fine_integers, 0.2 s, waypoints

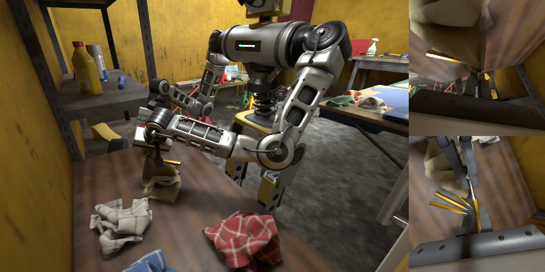R 441 -144 917, 41 21 -89, 90 -28 34, 13. L 462 -78 916, 7 -67 -74, 89 -29 35, 7. Base. Camera 590 516 1269, -46 -76 -46, -85 52 -2
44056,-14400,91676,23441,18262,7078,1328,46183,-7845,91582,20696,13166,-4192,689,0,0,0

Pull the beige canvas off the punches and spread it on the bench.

43892,-15139,91596,23442,18188,6780,0,46877,-6504,91441,20715,13361,-3975,680,5,5,3
